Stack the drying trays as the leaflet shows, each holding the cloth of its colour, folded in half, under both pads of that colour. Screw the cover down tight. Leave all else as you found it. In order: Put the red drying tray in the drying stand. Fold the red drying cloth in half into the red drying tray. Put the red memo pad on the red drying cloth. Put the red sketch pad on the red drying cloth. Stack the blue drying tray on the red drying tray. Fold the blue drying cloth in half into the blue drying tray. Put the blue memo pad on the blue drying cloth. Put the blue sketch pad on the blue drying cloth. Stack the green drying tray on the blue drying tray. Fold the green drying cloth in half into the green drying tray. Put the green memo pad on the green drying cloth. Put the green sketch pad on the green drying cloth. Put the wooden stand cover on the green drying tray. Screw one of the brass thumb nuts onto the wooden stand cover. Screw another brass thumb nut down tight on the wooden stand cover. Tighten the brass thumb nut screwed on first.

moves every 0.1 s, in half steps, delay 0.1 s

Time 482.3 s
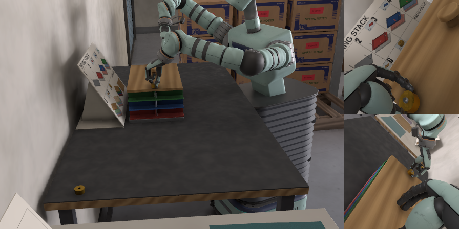C523 R490598667500600499486499401045t513511605i517568605m503568605e507552762 L479615601500600500596500473007t496473604i529445606m506463559e569586568

Lt510508500i490493500
Lt515508500i485494500
Lt514504500i487497500
Lt508497499i493504499
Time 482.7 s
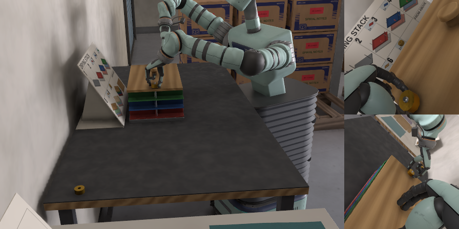C523 R490598667500600499486499401045t513511605i517568605m503568605e507552762 L479615601500600500596500473018t510481605i514438606m506463559e569586568

Lt504488498i499512498
Lt502483496i502517496
Lt498485496i503517496
Lt497485496
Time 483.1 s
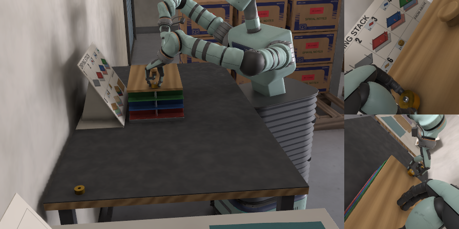C523 R490598667500600499486499401045t513511605i517568605m503568605e507552762 L479615601500600500596500473012t513477604i512442605m506463559e569586568

Lt497485496
Lt498484496i504517495
Lt499483496
Lt500482496i504518495
